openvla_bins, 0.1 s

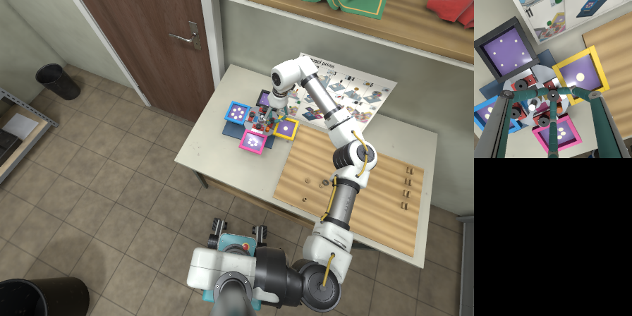R 166 -180 983, 1 36 93, 22 91 -35, 22, tips 0 -17 199, 14 8 199, -15 9 199. Base. Camera 958, 0 -36 -93

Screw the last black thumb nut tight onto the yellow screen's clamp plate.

128 128 128 128 143 168 10 128 129 128 127 127 128 129 128 128 128 128 128
